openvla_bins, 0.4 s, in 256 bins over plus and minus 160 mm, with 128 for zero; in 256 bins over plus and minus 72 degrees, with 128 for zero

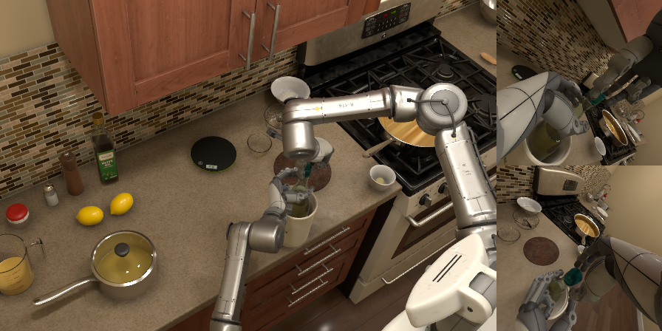R 167 9 1512, -8 64 77, 71 -50 49, 45, tips 13 19 134, 26 79 135, 7 80 135, -11 45 64. L 157 46 1555, 81 -26 53, 55 67 -50, 42, tips 14 -22 134, 26 -79 135, 7 -80 136, -11 -45 64. Camera 1457, 8 -64 -77

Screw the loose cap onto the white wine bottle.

128 128 128 128 124 123 117 128 130 128 127 129 128 128 128 128 128 127 131 128 128 128 128 128 128 128 128 129 128 128 128 128 128 128 128 128 128 131
